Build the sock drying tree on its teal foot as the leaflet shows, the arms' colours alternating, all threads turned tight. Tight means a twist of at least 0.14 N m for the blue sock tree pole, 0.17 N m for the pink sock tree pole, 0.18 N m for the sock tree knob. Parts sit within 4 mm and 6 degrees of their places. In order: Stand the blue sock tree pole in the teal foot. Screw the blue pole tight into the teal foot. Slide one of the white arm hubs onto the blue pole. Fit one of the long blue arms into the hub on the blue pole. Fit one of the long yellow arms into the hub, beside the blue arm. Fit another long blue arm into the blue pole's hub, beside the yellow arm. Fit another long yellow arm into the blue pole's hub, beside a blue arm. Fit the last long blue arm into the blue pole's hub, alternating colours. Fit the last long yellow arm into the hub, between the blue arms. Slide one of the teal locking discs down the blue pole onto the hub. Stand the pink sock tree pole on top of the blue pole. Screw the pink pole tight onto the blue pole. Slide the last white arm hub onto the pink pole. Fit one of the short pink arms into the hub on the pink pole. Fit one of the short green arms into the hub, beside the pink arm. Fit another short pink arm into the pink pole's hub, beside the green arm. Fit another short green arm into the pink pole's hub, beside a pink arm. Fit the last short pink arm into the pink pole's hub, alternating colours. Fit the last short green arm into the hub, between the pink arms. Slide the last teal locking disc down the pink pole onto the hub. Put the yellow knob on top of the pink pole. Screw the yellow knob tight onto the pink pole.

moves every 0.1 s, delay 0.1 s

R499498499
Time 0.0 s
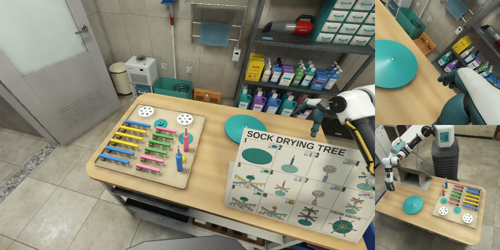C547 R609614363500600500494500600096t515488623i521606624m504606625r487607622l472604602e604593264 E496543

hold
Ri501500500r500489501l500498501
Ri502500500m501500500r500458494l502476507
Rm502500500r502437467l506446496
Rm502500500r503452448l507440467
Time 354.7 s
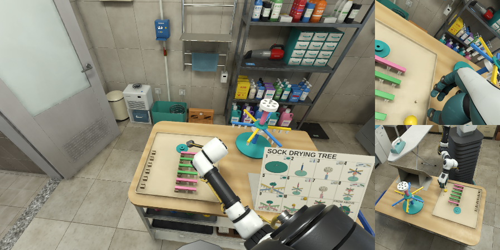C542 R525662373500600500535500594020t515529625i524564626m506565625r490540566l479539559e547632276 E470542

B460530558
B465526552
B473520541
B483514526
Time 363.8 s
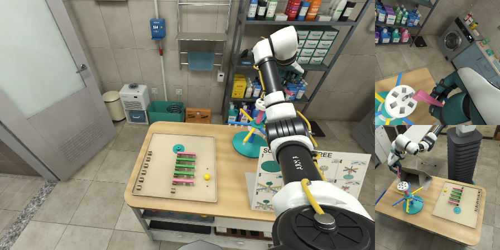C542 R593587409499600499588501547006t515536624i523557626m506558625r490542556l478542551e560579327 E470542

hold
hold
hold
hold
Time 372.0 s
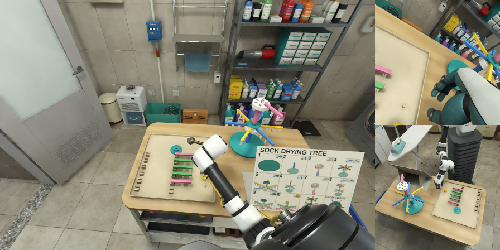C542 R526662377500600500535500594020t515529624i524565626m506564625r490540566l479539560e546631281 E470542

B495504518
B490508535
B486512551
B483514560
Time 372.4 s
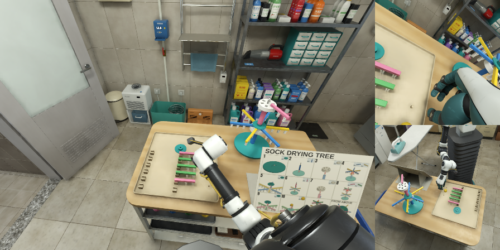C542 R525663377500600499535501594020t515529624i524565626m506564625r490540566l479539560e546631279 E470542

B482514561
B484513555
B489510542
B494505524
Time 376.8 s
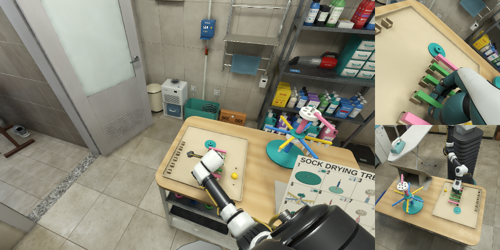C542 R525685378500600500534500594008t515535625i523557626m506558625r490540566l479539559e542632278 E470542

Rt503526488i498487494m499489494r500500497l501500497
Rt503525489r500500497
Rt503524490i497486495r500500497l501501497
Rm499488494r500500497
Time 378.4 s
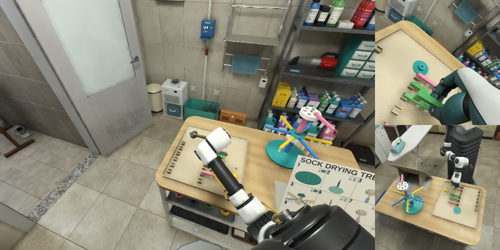C542 R529654382500600500532500595006t515536624i523557626m507558625r490542556l478542551e550629285 E470542

R528453529500495499500
R530453531500494500500
R530454530500494500500
R530454530500494500500
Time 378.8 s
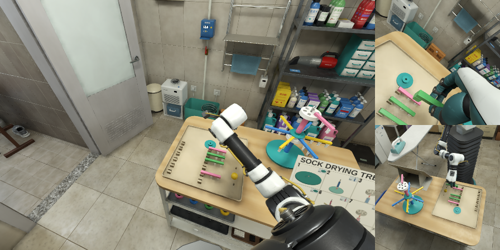C542 R540636393500600500525500597006t515536624i523557626m507558625r490542556l478542551e564617298 E470542

R530454530500495500500
R530453530500495500500
R530453530500494500500
R530453530501494500500
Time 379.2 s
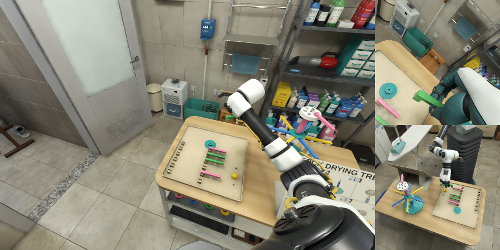C542 R552619404500600499518501598006t515536624i523557626m507558625r490542556l478542551e573602308 E470542

R530455530501494500500
R530455530501494500500
R530455529500495500500
R529456529500495500500
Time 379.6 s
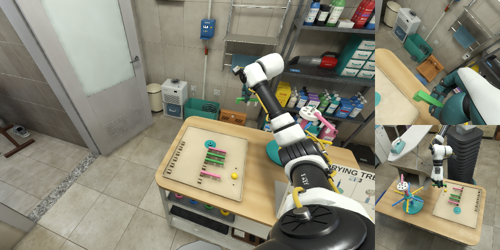C542 R564602416499600500510500600006t515536624i523557626m507558625r490542556l478542551e571590319 E470542

R526459526501495499500
R520467521501496499500
R513477513501497499500
R506487505
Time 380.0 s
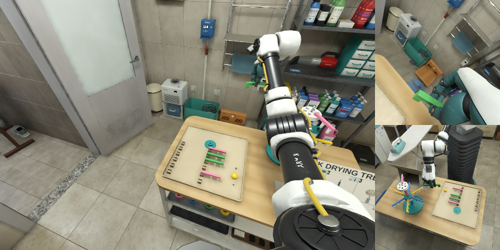C542 R574588426499600499504501600006t515536624i523557626m507558625r490542556l478542551e560577331 E470542

hold
hold
hold
hold
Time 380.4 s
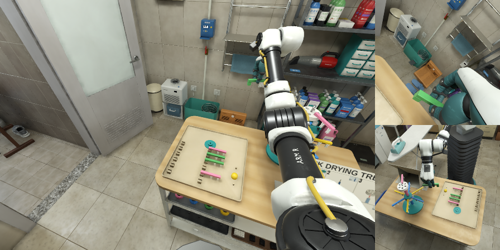C542 R575587427500600500503500600006t515536624i523557626m507558625r490542556l478542551e558572333 E470542

hold
R498498496
hold
hold
hold
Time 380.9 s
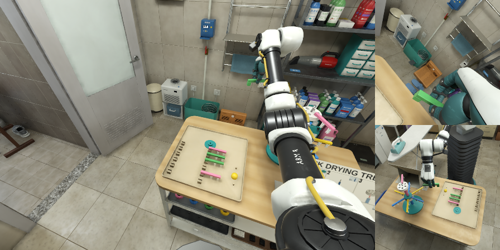C542 R575587427500600500503500600006t515536624i523557626m507558625r490542556l478542551e558573333 E470542

hold
B499496494
B497488484
B494480472
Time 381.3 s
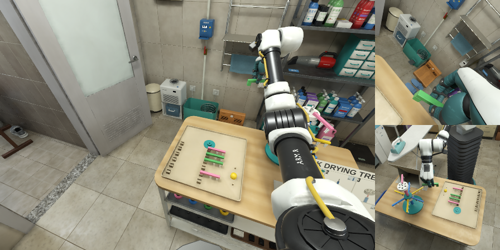C542 R576586427500600500503500600006t515536624i523557626m507558625r490542556l478542551e560573333 E470542

B492472461
B491467453
B490465450
B489465451
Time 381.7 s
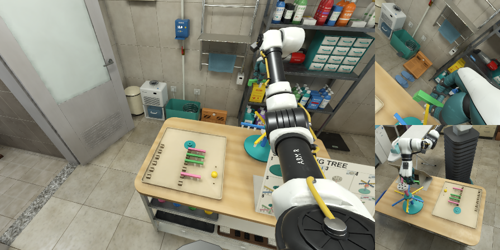C542 R576587427500600500503500600006t515536624i523557626m507558625r490542556l478542551e555573333 E470542

B490468456
Ri498487495m499488494r500501499 B493474463
B495482473
B497490485
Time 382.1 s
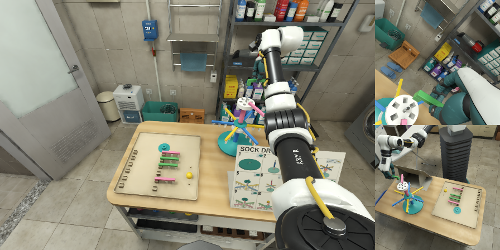C542 R574587426499600500503500600006t515536624i524557626m507558625r490543556l478542551e555573333 E470542

hold
hold
hold
hold
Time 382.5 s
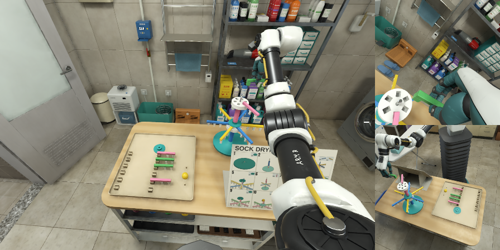C542 R574586427500600500503500600006t515536624i524557626m507558625r490543556l478542551e559574333 E470542

hold
hold
hold
hold
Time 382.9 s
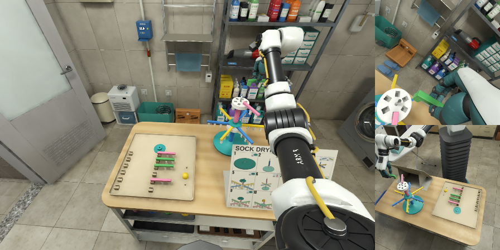C542 R575587427500600500503500600006t515536624i524557626m507558625r490543556l478542551e558573333 E470542

R499500497
R501513495501503500500
R505529493501505501500t504524490
R507541491502506502500
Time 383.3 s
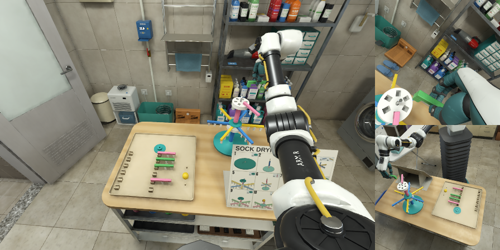C542 R576590426500600501505499600006t515536624i524557626m507558625r490543556l478542551e560575332 E470542

R507543492502506502500
R504535494501504501500
R501523497
R499510498
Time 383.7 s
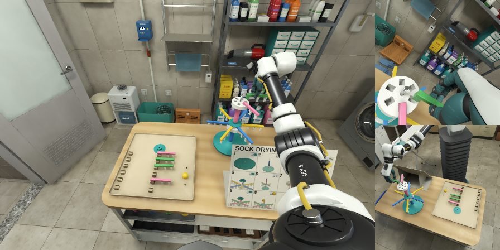C542 R577606425498600502512498599006t515536624i524557626m507558625r490543556l478542551e568585324 E470542

R499503498
hold
hold
hold
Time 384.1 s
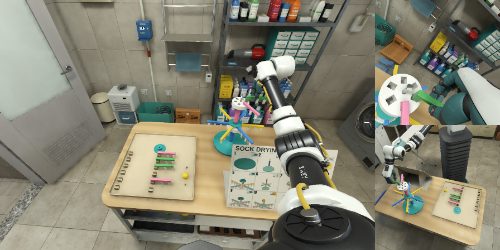C542 R578608424498600502512498599006t515536624i524557626m507558625r490543556l478542551e568586323 E470542

hold
R501497498
hold
hold
hold
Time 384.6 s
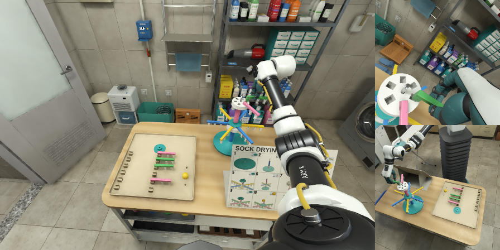C542 R578607424498600502511498599006t515536624i524557626m507558625r490543556l478542551e568585323 E470542

R498500499
R498503499500499499500
R498504499
R498504498
R498503498
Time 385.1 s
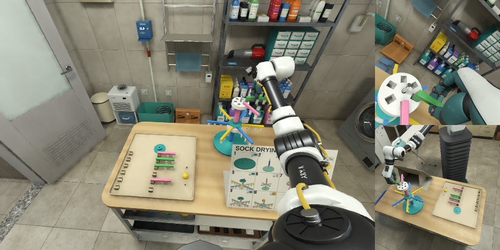C542 R578609425499600502511498599006t515536624i524557626m507558625r490543556l478542551e568586323 E470542

R498503498t505524490m498487493
hold
hold
hold
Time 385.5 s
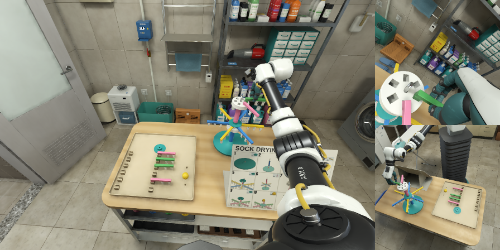C542 R577610425499600502511498599006t516536624i524557626m507557625r490543556l478542551e568587323 E470542

hold
R499501498
R499505498
R499506498
R499505498501501500500
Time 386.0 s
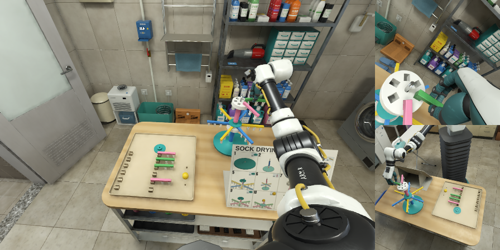C542 R577612425499600502511498599006t516536624i524557626m507557625r490543556l478542551e568587323 E470542

R499501495501507500500
R499499491500514500500
R498498488500518500500
R497498488500519500500
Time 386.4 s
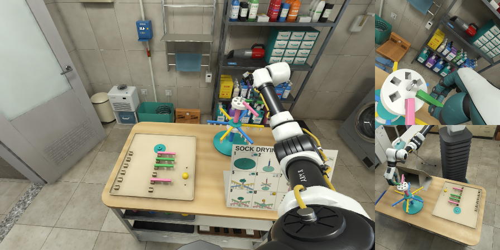C542 R577613424499600502519498598006t516536624i524557626m507557625r490543556l478542551e569589321 E470542

R497498489500520500500
R496498489500520500500
R496498490500519500500
R495498490500519500500
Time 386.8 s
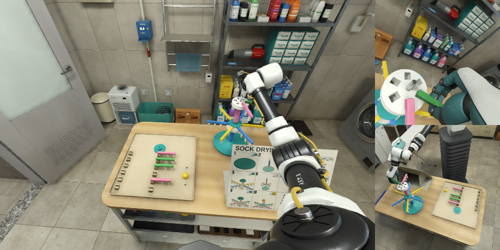C542 R576613420499600503544498590006t516536624i524557626m507557625r490543556l478542551e568593320 E470542

R495498490499519500500
R494498490499519499500
R493498491500519499500
R493499491500519499500
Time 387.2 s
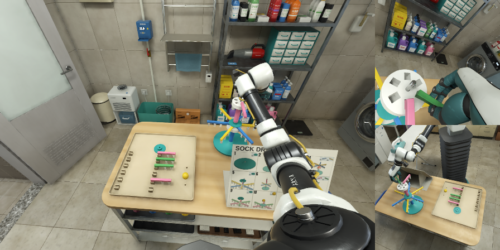C542 R574613417500600503565498576006t516536624i524557626m507557625r490543556l478542551e562596321 E470542

R493499491500519500500
R492498492499519500500
R492498493500519500500
R492498493500518500500
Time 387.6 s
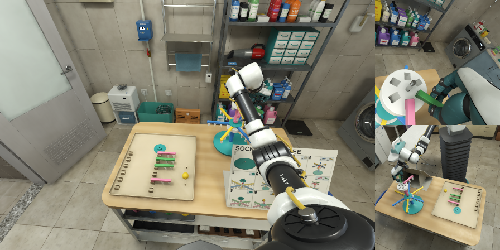C542 R572613414501600503582498557006t516536624i524557626m507557625r490543556l478542551e554597323 E470542

R494498495500512500500t504524490m498488494
hold
hold
hold
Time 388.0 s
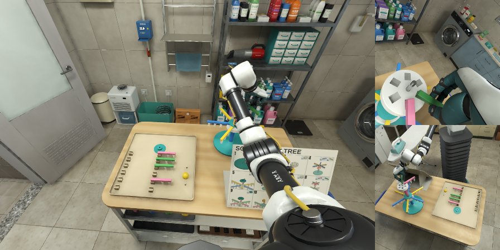C542 R570613413501600503591498542006t515536624i524557626m505557625r490543556l478542551e549597325 E470542

hold
R500498498
Rt502512496i498493498m500494498
Rt499500500i500499500m500499500
Rt500498500i500502500m500502500
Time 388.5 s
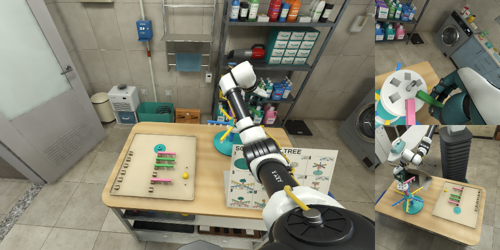C542 R570613413501600503590498543007t515535624i524557626m505558625r490543556l478542551e549597325 E470542

Rt500497500i500504500m500504500
Rt500495499i500508499m500506499r500499502l500499501
Rt500496500i500506500m500505500r500497503l501497503
Ri500503500m501502500r500498506l501498505
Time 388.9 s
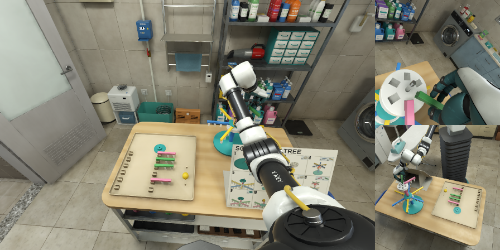C542 R570613413501600502590498543019t515530624i524564625m505564625r490541558l478540552e549597325 E470542

Rr500499504
R499494498l500500502
R500487498r500500502l500500502
R498476496500499500500
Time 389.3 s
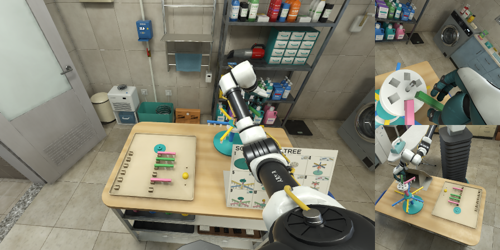C542 R570613412501600502590498543021t515529624i524565626m506564625r490540562l478539556e548596326 E470542

R494465492500498500500r500500502
R485473482500494500500r500500502l501500502
R475497470500490500500r500500502
R468522461499487500500r500500502
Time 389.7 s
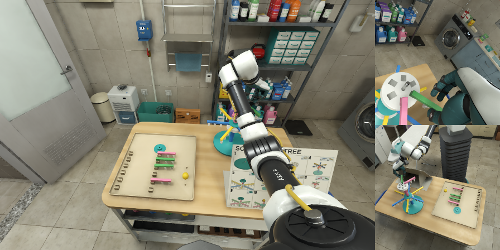C542 R565604407501600503587498549021t515529624i524565626m506564625r490540565l479539559e551598324 E470542

R465531458499485500500l500500501
R465532458499485500500
R464533457498485500500
R463535460498485501500
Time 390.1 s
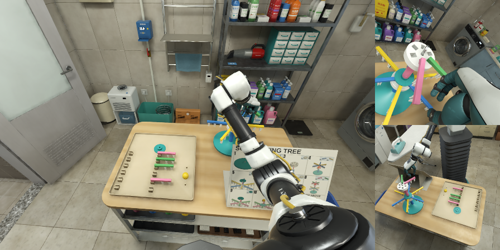C542 R553615394501600503578497563021t515529624i524565626m506564625r490540566l479539560e556608314 E470542

R461536465499484501500
R460539477499482501500
R459541494499481500500
R461540508499482500500
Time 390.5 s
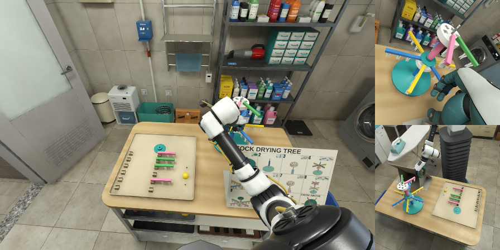C542 R538629383500600501562499579021t515529624i524565626m506564625r490540566l479539560e554620300 E470542

R465536515499484500500
R476525513500489500500
R488512507500494500500
hold
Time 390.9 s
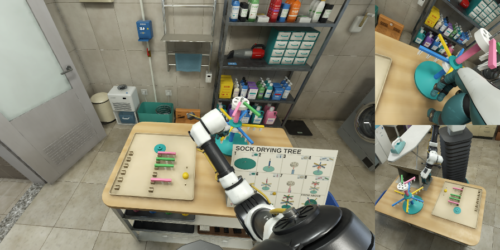C542 R527642387501600500546500589021t515529624i524565626m506564625r490540566l479539560e543625296 E470542

hold
hold
B500500501
B497503509
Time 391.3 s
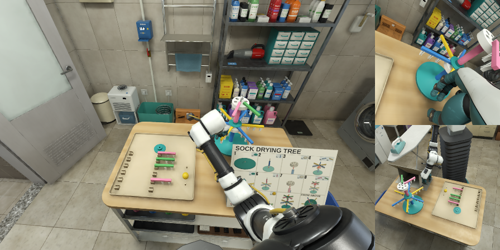C542 R527642388501600500545500589021t515529624i524565626m506564625r490540566l479539560e542625296 E470542

B492508523
B485514539
B480519553
B476522564
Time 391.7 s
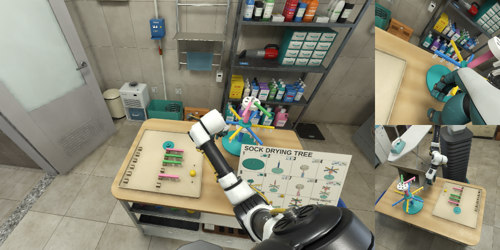C542 R526643387500600500545500589021t515529624i524565626m506564625r490540566l479539560e543625295 E470542

B474524569
B474524571
B475523568
B478520559
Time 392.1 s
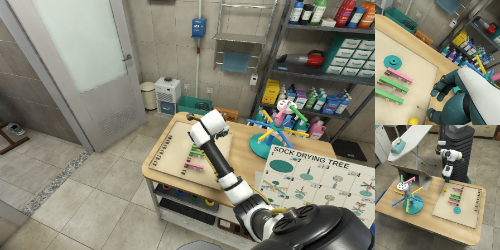C542 R527642388501600500545500589021t515529624i524565626m506564625r490540566l479539560e543625297 E470542

B482517547
R500499500 B488511533
B495505516
hold
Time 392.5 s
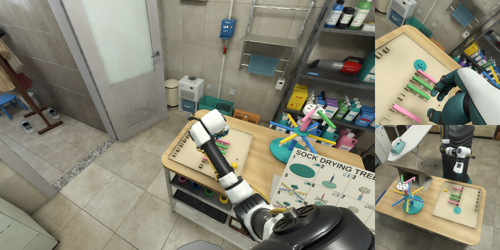C541 R528642389501600500545499589021t515529624i524565626m506564625r490540566l479539560e543625298 E470542

hold
hold
hold
hold
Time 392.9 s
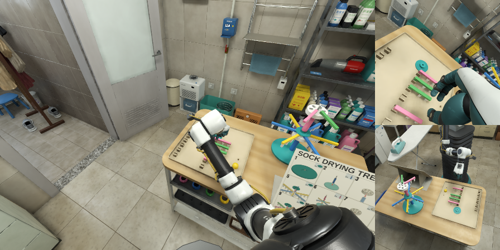C542 R527642388501600500545500589021t515529624i524565626m506564625r490540566l479539560e542625295 E470542

hold
hold
hold
R500512500
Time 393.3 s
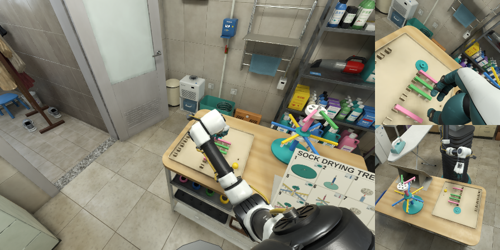C542 R527642388501600500545500589021t515529624i524565626m506564625r490540566l479539560e542625296 E470542

R499528500
R499546499
R500554500
R500557500
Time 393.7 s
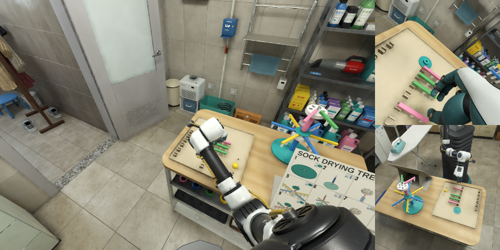C542 R527655388501600500545500589021t515529624i524565626m506564625r490540566l479539560e541627293 E470542

R500553500
R499541499501501501500
R500529499
R500514499
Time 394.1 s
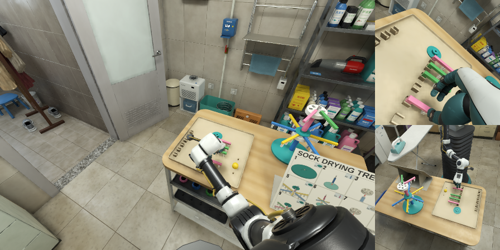C542 R527674388500600500546500589021t515529624i524565626m506564625r490540566l479539560e539629289 E470542

R500505499
hold
R499498499
hold
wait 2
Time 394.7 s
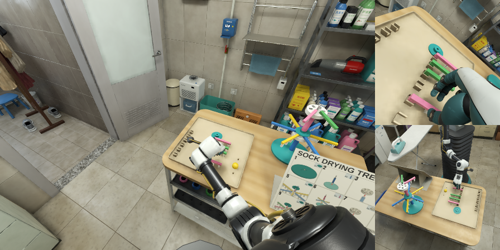C542 R527676388500600500546500589021t515529624i524565626m506564625r490540566l479539560e538629288 E470542

R499498500
hold
R499499500
hold
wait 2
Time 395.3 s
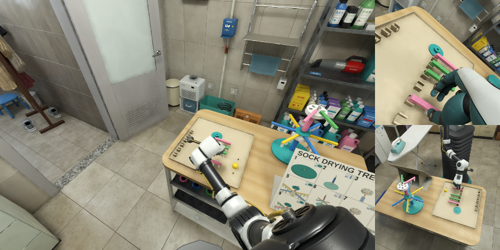C542 R527677389500600500546500589021t515529624i524565626m506564625r490540566l479539560e538629289 E470542

R499509499
R499519498
R499522498
R500515499
R500508499
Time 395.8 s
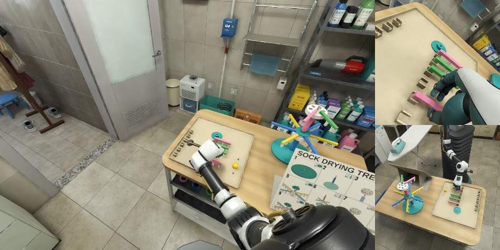C542 R527682389500600500546500589021t515529624i524565626m506564625r490540566l479539560e537630288 E470542

hold
hold
hold
Rt500505500i500494500m500495500
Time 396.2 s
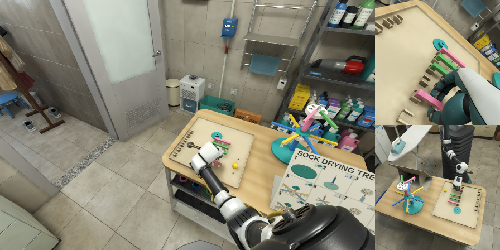C542 R527685389500600500546500589021t515529624i524565626m506564625r490540566l479539560e536630288 E470542

hold
Rt500505500i499494500m500495500
Rt500505500i499494500m500495500
Rt500501500i500499500m500495500
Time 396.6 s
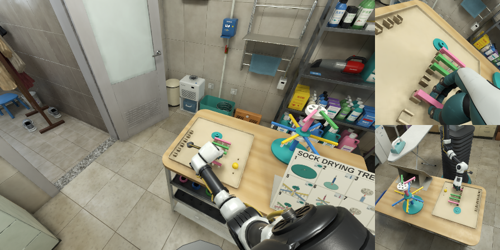C542 R527685389500600500546500589010t515534625i524559626m506558626r490540566l479539560e536630288 E470542

Rt500505499i500496499m500498499
Rt501515495i499492497m499495497r500500498l500500498
Rt503524490i497488495m499491494r500500497l501500497
Rt503526489i497487494m499489494r500500497
